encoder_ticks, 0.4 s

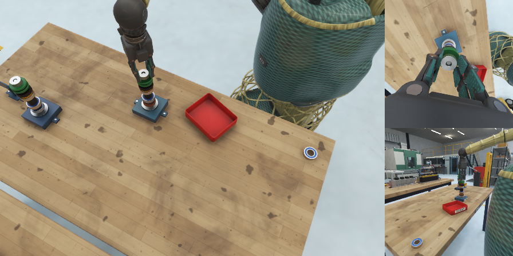R joints 142 18 50 96 139 74 141, 700 0 228, 0 0 -100, -100 -2 0, 34. Torso joints 397. Camera 805 639 966, -20 -44 -87, -92 40 1
3669,2254,2618,3145,3632,2885,3652,34,397

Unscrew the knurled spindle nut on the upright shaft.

3591,2304,2731,3145,3535,2951,3146,24,397
